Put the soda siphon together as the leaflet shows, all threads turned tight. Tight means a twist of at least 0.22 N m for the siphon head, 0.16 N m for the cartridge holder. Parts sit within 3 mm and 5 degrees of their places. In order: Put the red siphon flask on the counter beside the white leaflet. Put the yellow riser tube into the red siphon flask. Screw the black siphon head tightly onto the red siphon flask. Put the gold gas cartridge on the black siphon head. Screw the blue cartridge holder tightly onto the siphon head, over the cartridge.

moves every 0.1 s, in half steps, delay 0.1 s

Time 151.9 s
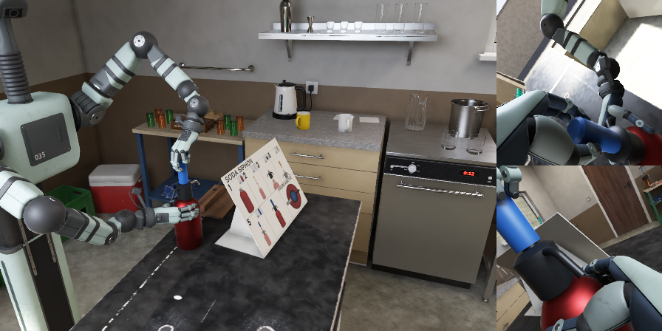C524 R442658534541513590591501458074t514499605i520581605m505589605r491591602e373618452 L444625535501600499562500579023t513479604i520444605m505445604r491464547e412537584

L496498500502602501500t503479494i499511497m500505498
L497498501502604501500
L497500501502604501500
L497500501502602501500t501481494
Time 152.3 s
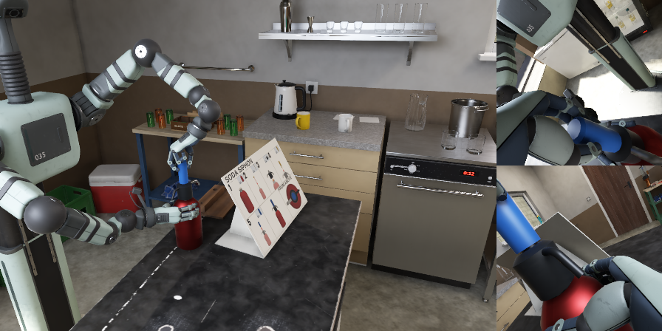C524 R442658534541513590591501458073t514499605i520581605m505589605r491591602e373618452 L443625535500600499599500514022t514479604i520443606m505444605r491464547e415542565

L497498501502602501500
L499500502500602500500t501483495m500504499
L500500500500602500500
L500498500500574500500
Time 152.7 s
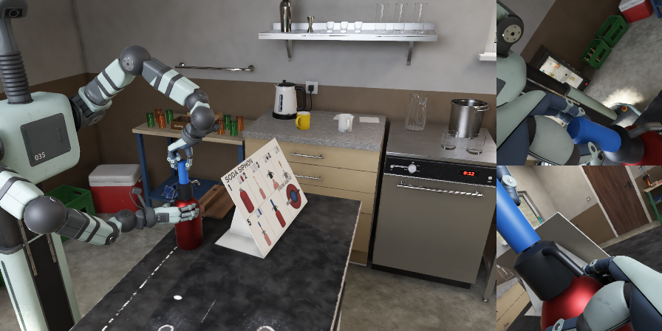C524 R442658534541513590591501458073t514499605i520581605m505589605r491592602e373618452 L443625535500600500581500441023t512478604i520443606m505444605r491464547e407544540

L500498500500534500500
hold
hold
Lt502485496i498511497
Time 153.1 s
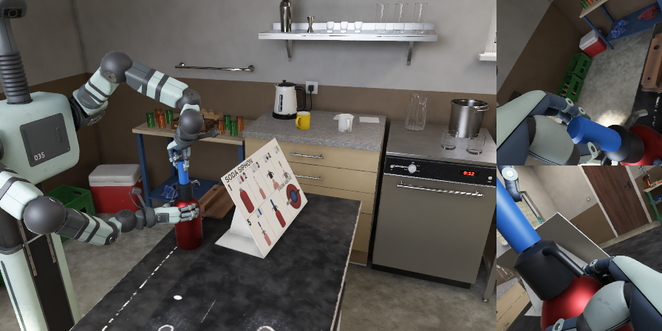C524 R442658534541513590591501458073t514499605i520581605m505589605r491592602e373618452 L443625534499600500564501423023t512478604i520443606m505443605r491464547e403545533

Lt501493499i499505499m500503499
Lt501500500i501500500m500499500
Lt500501500i500499500
Lm500499500
Lt500501500i500499500
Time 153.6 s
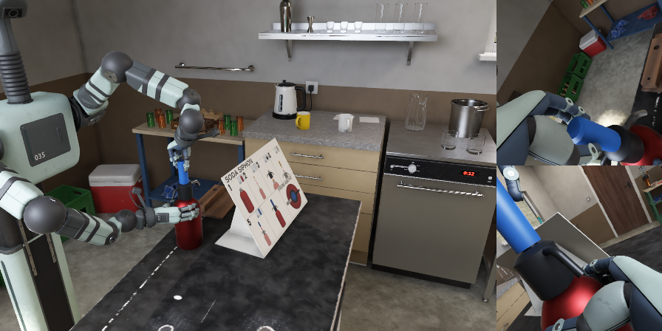C524 R442658534541513590591501458073t514499605i520581605m505589605r491592602e373618452 L443624534500600500564500423027t512480605i520440606m505441605r491464547e403545534

Lt500501500m500499500
Lt500505500i500495500m500495500r500500501
Li500495499m500493500r500501504
Li499497499m500495500r500503505
Ri498487502r501491502 Lm500499500r500502506
hold
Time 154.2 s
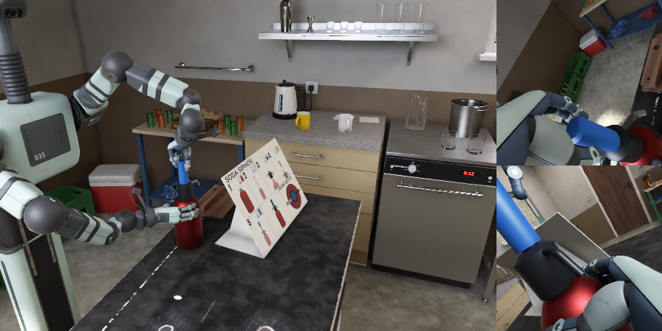C524 R442658534541513590591501458073t514499605i520582605m505589605r491592602e373618452 L443624534500600500564500424037t512484604i520436605m505435605r491466551e403545534

Lr500500503
L497502501500472500500
L497502501500430500500
L499498504500402500500r500500501
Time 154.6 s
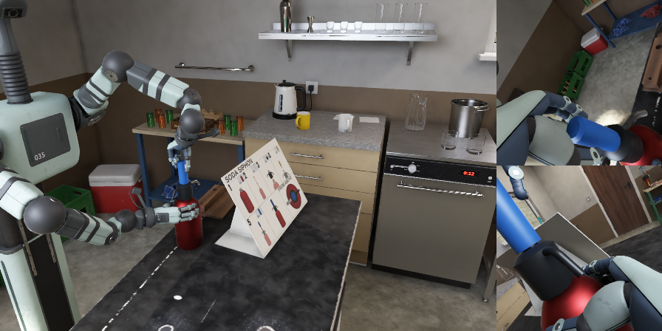C524 R441658533541513590591501458073t514499605i520582606m505589605r491592602e373618452 L443625534500600500575500434036t512485604i520436605m505436605r491466555e409544543

L498498506500392500500
L497498503500392500500
L496498499500394500500
L496500499502394501500
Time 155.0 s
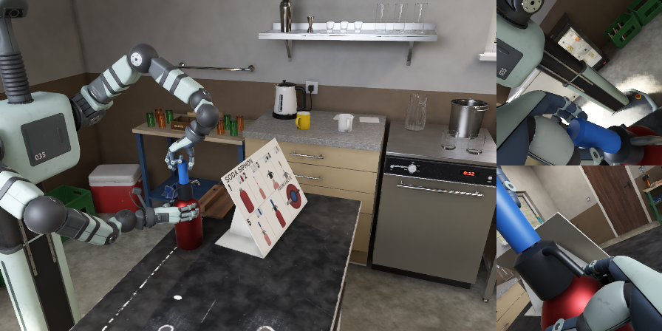C524 R442658534542513590591501458073t514499605i520582606m505589605r491592602e373618452 L443625535500600499600500507036t512485604i520436605m505436605r491466555e416542568

L496500499503394499500
L496498499501394498500
L496498499500394500500
L498500499500392500500
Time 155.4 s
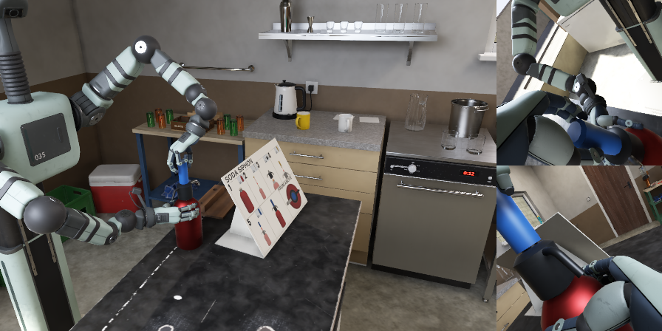C524 R442658534541513590591501458073t514499605i520582606m505589605r491592602e373618452 L443625534500600500564500577037t512485604i520436605m505436605r491466555e411536585

L498500499501394498500
L499500497501392498500
L499500497503394499500
L501500498503392499500
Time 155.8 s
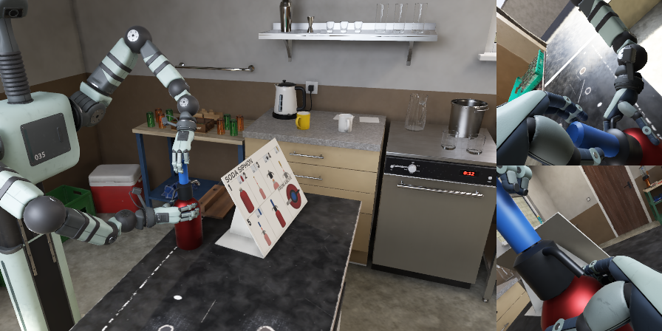C524 R442658534541513590591501458073t514499605i520582606m505589605r491592602e373618452 L443625535500600500489500599037t512485604i520436605m505436605r491466556e401529593

L501498498501394498500
L501498498501394498500
L500500500501394498500e475472421
L501500498501396498500e494488427
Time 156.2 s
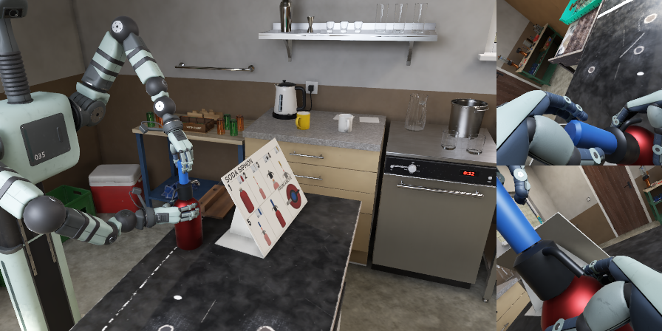C524 R442658534541513590591501458073t514499605i520582606m505589605r491592602e373618452 L443625535500600501422499562037t512485604i520436605m505436605r491466556e393521581

L502498501501396498500e511502427
L504496501501394498500e508506404
L502498501501394498500
L500498500501390498500
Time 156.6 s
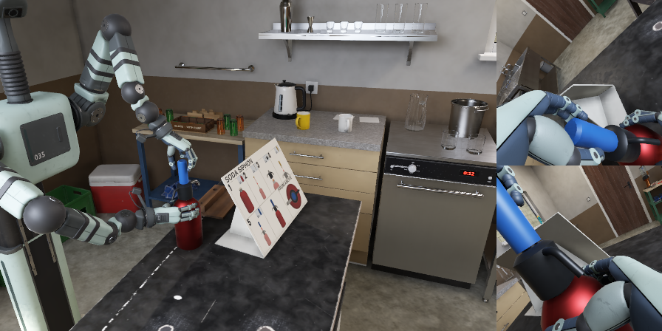C524 R442658534541513590591501458073t514499605i520582606m505589605r491592602e373618452 L443625534500600500400500491037t512485604i520436605m505436605r491466556e393522562

L500498500501390498500
L500498500501390498500
L499500502500392500500
L499500502500392500500
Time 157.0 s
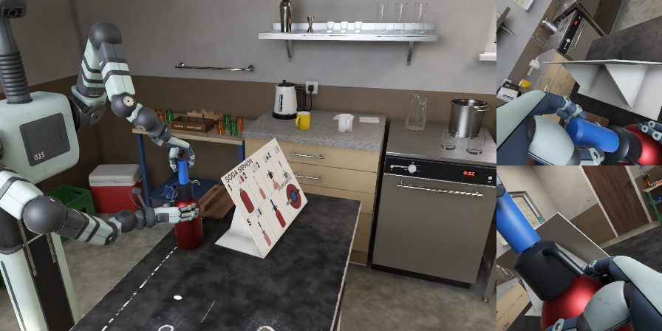C524 R442658534541513590591501458073t514499605i520582606m505589605r491592602e373618452 L443624534500600500438500422037t512485604i520436605m505436605r491466556e394529545

L499500504500392500500
L499500502500392500500
L497502501500392500500
L497502501500414500500e522544472
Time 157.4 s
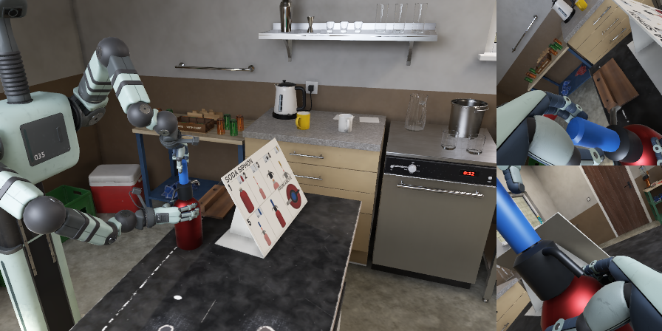C524 R442658534541513590591501458073t514499605i520582606m505589605r491592602e373618452 L443624534500600500514500401037t512485604i520436605m505436605r491466556e403541537

L497500501500454500500
hold
hold
hold
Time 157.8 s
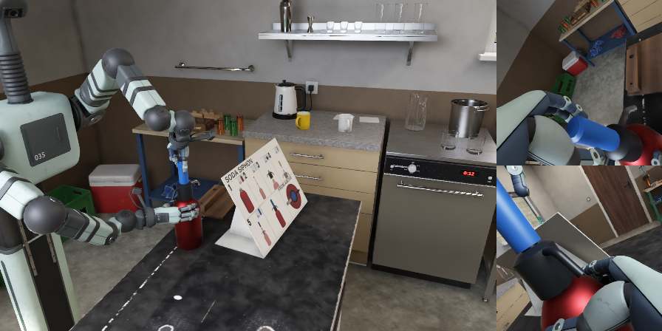C524 R442658534541513590591501458073t514499605i520582606m505589605r491592602e373618452 L443625534500600500543500410037t512485604i520436605m505436605r491466556e403543536

hold
hold
L499500504
hold
hold
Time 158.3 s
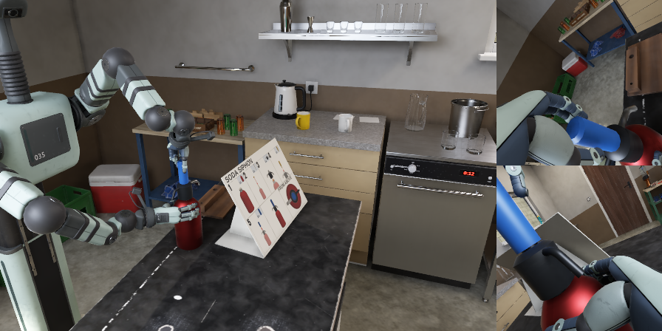C524 R442658534541513590591501458073t514499605i520582606m505589605r491592602e373618452 L443625535500600500542500409037t512485604i520436605m505436605r491466556e403543536

hold
Lt501497500i500503500m500503500
Lt501495500i500505500m500505500
Lm500505500
Lt500495500i500504500m500505500
Lt500496500i500504500m500505500
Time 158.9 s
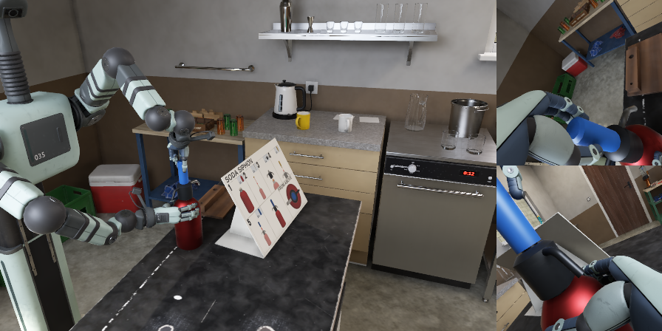C524 R442658534541513590591501458073t514499605i520582606m505589605r491592602e373618452 L443625535500600500542500409026t513480605i520441605m505442606r491466556e403543536

Lt500496500i501500500
L499500502t500493498i500503499m500503498r500500499
Lt501485496i499507498m500507497r500500497
Lt502481494i498509498m500509496
hold
Lt502481494i499510497m500510496r500500498
Lr500500498
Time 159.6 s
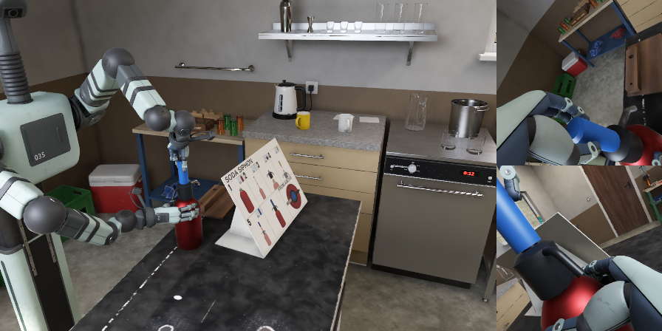C524 R442658534541513590591501458073t514499605i520582606m505589605r491592602e373618452 L443625535500600500542500409022t513477604i520442605m505443605r491466552e403543536

L499498502500520500500r500500498
L499498504500562500500
L497498503500594500500t502480493m500510496r500499498
L497498503500606500500t502479493i498510498m500511496
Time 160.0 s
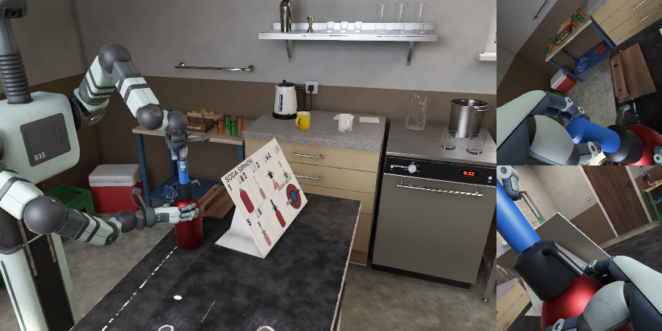C524 R442658534541513590591501458073t514499605i520582606m505589605r491592602e373618452 L443625535500600500503500400022t513478604i520443605m505443605r491466550e399537538

L499500502500606500500r500499498
Rt491534497i497488501r502490502 L499500502499604502500r500499498
L499500502497604501500
L499500502498606499500
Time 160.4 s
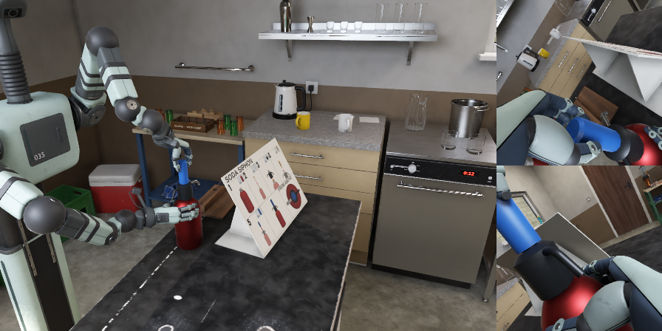C524 R442658534541513590591501458073t514499605i519582606m505589605r491592602e373618452 L443625535499600500431500427022t514478604i520442605m505444605r491464548e390526546

L499500502498608499500
L500500500499606502500
L498502499499604502500
L498502499497600501500
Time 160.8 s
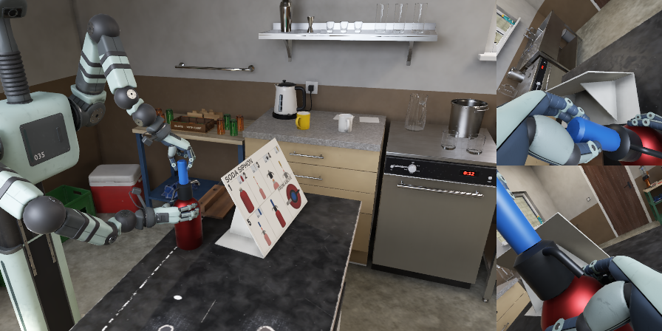C524 R442658533542513590591501458073t514499605i519582606m505589605r491592602e373618452 L443625535500600500400500497022t514478604i520442605m505443605r491464547e390520564

L498502499497596501500
L498502499500594500500
L496502499500594500500
L496500499499598502500
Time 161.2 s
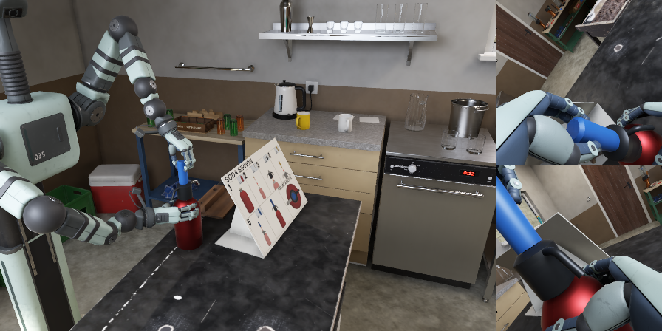C524 R442658533542513590591501458073t514499605i519582606m505589605r491592602e373618452 L443625535501600500421501562022t513478604i520442605m505443605r491464547e397525591

L496500499499606502500
L499500497499608502500
L498500499500608500500
L498500499500608500500t501480493i499510497m500510496
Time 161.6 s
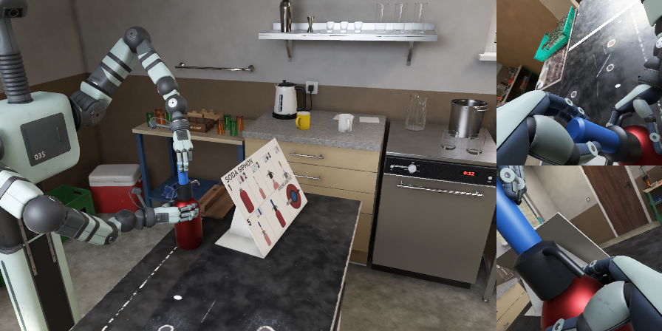C524 R442658534541513590591501458073t514499605i519581606m505589605r491591602e373618452 L443625535501600500487500599022t513478604i519443605m505443605r491464547e403534601

L496500499499606502500
L496498499499572502500
L496498499500530500500
hold
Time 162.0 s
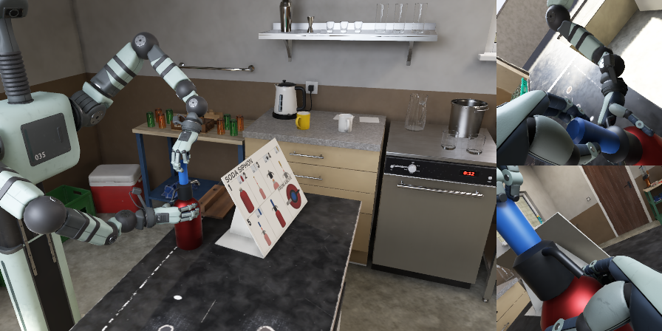C524 R442658533541513590591501458073t514499605i519581606m505589605r491591602e373618452 L443625535500600499539501592022t512478604i520443605m505444605r491464547e409537594

Lt502478493m500509497
hold
L498498499502516501500
L498498499500540500500
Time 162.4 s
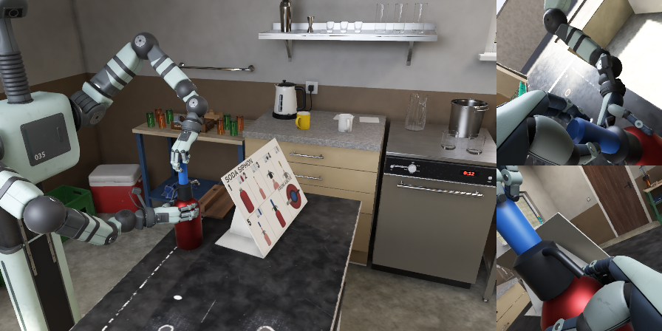C524 R441658534541513590591500458073t514499605i519581606m505589605r491591602e373618452 L443625536500600500544501590022t512478604i520443605m505444605r491464547e410537593

L499500497500552500500
L499500497500554500500t502480494
L498498499500556500500
L498498499500556500500
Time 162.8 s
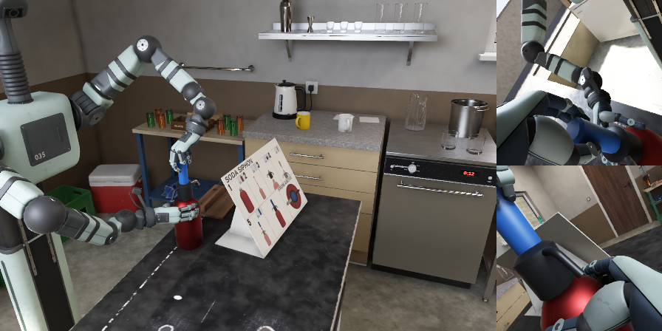C524 R442658534541513590591501458073t514499605i519581606m505589605r491591602e373618452 L444625535500600499576501565022t514478604i520443605m504444605r491464547e414539584

L498498499500556500500
L497500501500556500500
L497500501500554500500t497480493m501507497
L497498501500554500500
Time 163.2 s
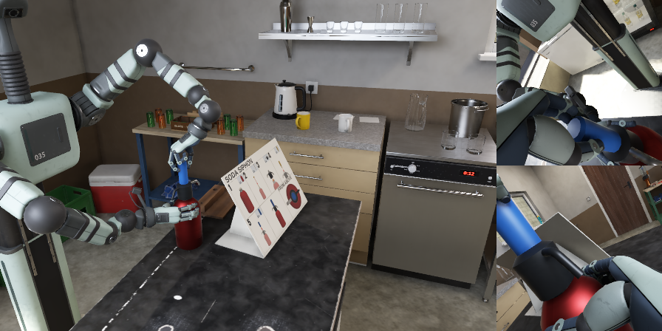C524 R441658534542513590591501458073t514499605i519581606m505589605r491591602e373618452 L443625535500600499596500529022t518478604i519442605m504445605r491464547e416541572

L497500501500538500500t493480493
L499500502500516500500t492479492i500511497m500508497
hold
Lt491478492
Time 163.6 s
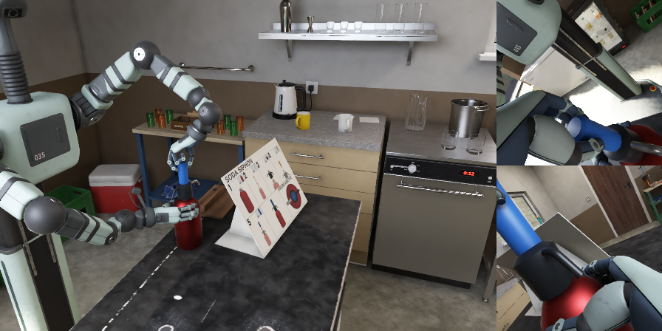C524 R441658534542513590591501458073t514499605i519581606m505589605r491591602e373618452 L443625535500600499599500512022t517477604i520442605m504445605r491464547e416541568

Rt492530498i498490501m500491501r501492502 Lt494482494i499510497m501506498
R499508497t496512501i499496501m500496501r501497501 L497498501t498492498i499504499m501502499
Rt500499500i500501500m500501500r500501500 Lt502500500i499500500m500499500
R497506497 Lt501501500i500499500
R497502497t499500500i499501500m500501500r500501499 L497496503m500499500
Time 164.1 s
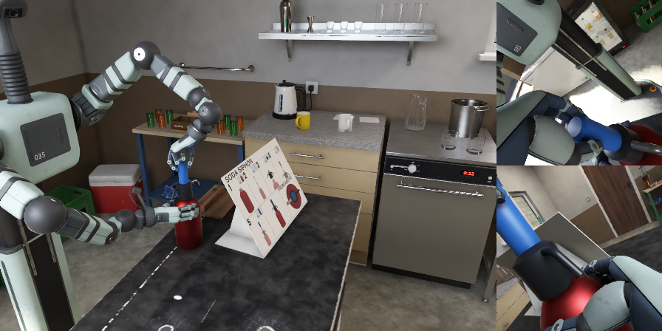C524 R442658534542514590591500458077t516497605i520583606m505590605r491592602e373618452 L444625535500600499599500512024t517479604i519440605m504444605r491464547e416541568

Rm500501499r500501499 L497478503t500501500i501499500m500499500
R496498499t498500500i499501500m500502499r500503498 L497456501t500502500i500498500m500498500
R496496499t497494498i499506498m499506496r500506497 L500442506t500506500i500494500m500493500r500501502
R498496499t497487495i498512495m499508495r499508495 L505440519t498509500i500491500m500489499r500501504
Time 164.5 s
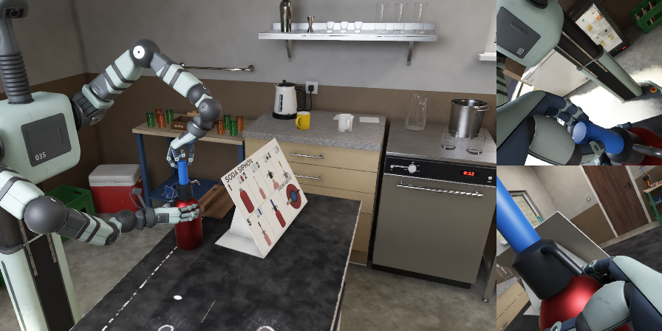C524 R441658534541514590591500458080t515495605i520585605m505592604r491594600e373618452 L444619535500600500599500512029t517481604i519438605m504441606r491464547e414538570

Rt497485494i498514493m499510494r499507495 L516456541t497511500i500490500m501488499r500502505
Rt499487493i499512492m499511492r499510492 L526478564t496510500i500491500m501491500r500501505
R497496501t498490494i500509494m499509494 L526490564i500495500r500500504
R498496499t498494496i500505496m499504497 L521494551i500499500r500500503
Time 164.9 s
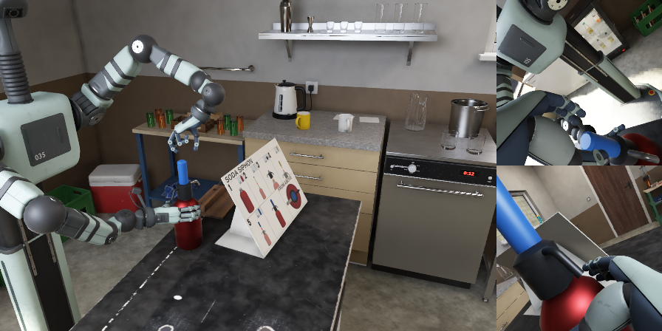C524 R442658534541514590591500458080t512479598i518600598m504604596r490605593e373618452 L448611546500600499599500513053t514493604i519427605m505428605r491466553e413538577

R494496489t501497498r500501499 L510496530t499501500
R486494475m500498502r500499501
R477490459r500498502 L496498499
R473488444m500498501r500497502
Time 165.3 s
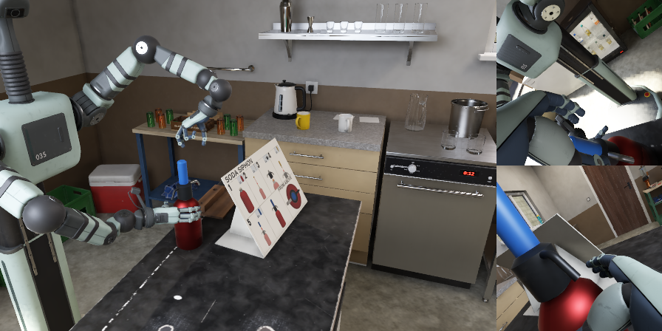C524 R440657531541514590591500458080t512475595i518603595m503606595r490607591e372616447 L451611551500600499599500512055t513495604i519427605m505427605r491466555e413538578

R470488434
R466486433
R470488439
R477490454
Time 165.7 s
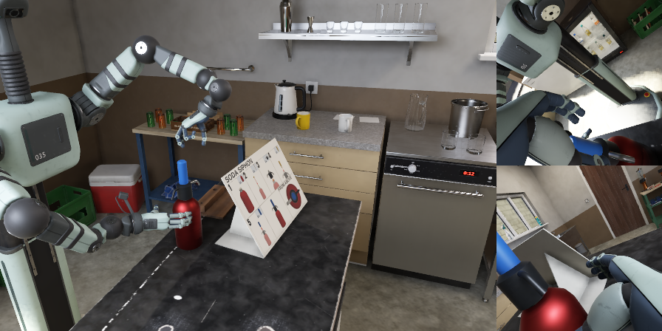C524 R434654517542514590591500458080t513475595i518603595m503604596r490605592e367611436 L451611551500600500599500512055t513495604i519427605m505427605r491466555e413538578

R485494473
hold
hold
hold
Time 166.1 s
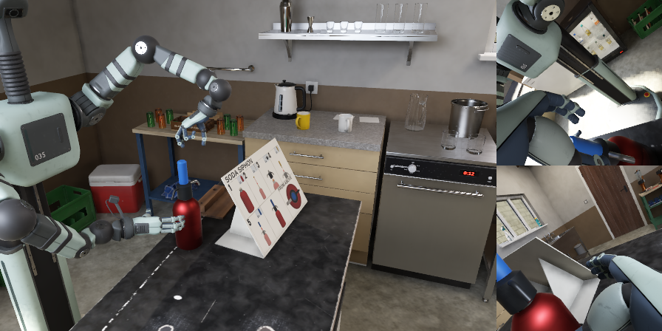C524 R432654512541514590591500458080t513475595i518603595m503604596r490605592e366610434 L451611551500600500599500512055t513495604i519427605m505427605r491466555e413538578

hold
hold
L494496498
hold
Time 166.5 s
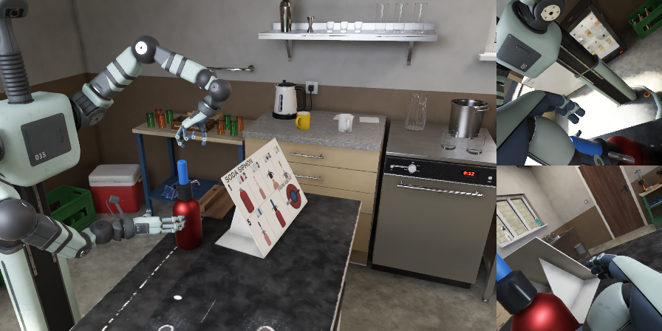C524 R432654512541514590591500458080t513475595i518603595m503604596r490605592e366610434 L451610551500600500599500512055t513495604i519427605m505427605r491466555e413538578

L494498498
hold
hold
hold
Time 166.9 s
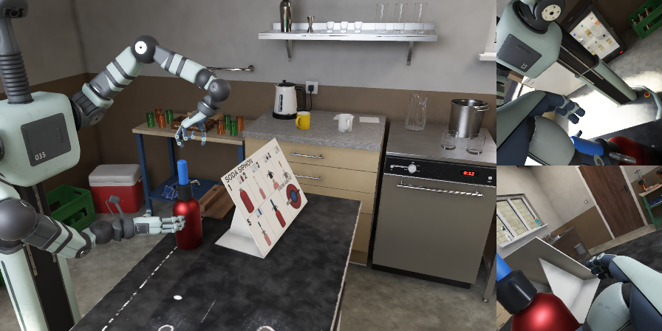C524 R432654512541514590591500458080t513475595i518603595m503604596r490605592e366610434 L451610551500600500599500512055t513495604i519427605m505427605r491466555e413538578

hold
hold
hold
hold
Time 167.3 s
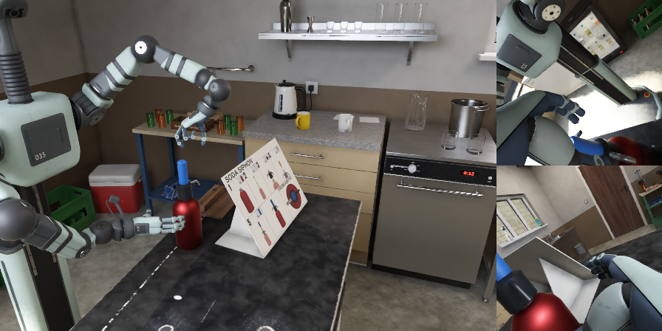C524 R432654512541514590591500458080t513475595i518603595m503604596r490605592e366610434 L451610551500600500599500512055t513495604i519427605m505427605r491466555e413538578

hold
hold
hold
hold
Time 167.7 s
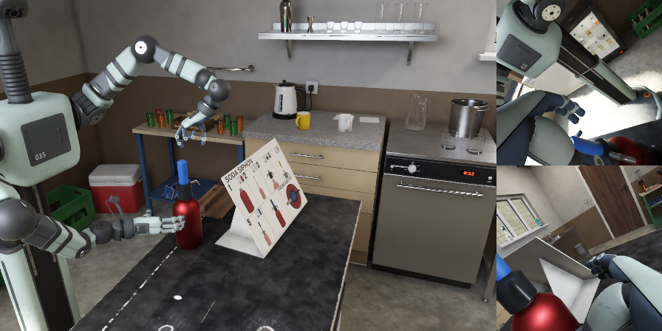C524 R432654512541514590591500458080t513475595i518603595m503604596r490605592e366610434 L451610551500600500599500512055t513495604i519427605m505427605r491466555e413538578

done
